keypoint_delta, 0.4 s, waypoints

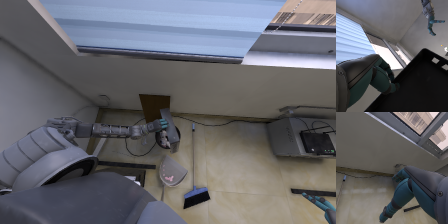R 485 508 -188, 0 100 0, 60 0 80, 96, tips 15 -12 123, 21 106 124, 4 106 125, -13 107 122. L 12 698 186, 88 36 30, -37 93 -3, 0, tips 21 -30 124, 20 -41 110, 6 -34 96, -10 -29 89. Base. Head 37 69. Camera 1382, 0 93 36, 100 0 0

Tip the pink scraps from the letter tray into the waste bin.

R500499500 L405529454513425526501422521t501466484i499510492m500506499r500500500 B500500501
